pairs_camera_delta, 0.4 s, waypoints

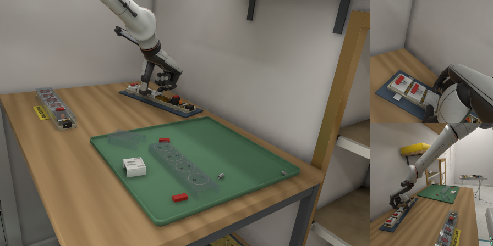R -111 -101 1116, -21 87 44, 63 -22 74, 22, tips 23 37 154, 24 96 156, 9 64 89, -15 61 80, -32 60 73. Camera 365, 8 -92 -38

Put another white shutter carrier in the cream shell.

position x=-1 y=+1 z=+1 rotation rx=-0.1 ry=+0.0 rz=+0.0 grip=+3 thumb thumb_x=+0 thumb_y=-2 thumb_z=+0 index index_x=+0 index_y=+1 index_z=+0 middle middle_x=+0 middle_y=-1 middle_z=+1 ring ring_x=+0 ring_y=+0 ring_z=+1 little little_x=+1 little_y=+0 little_z=+0
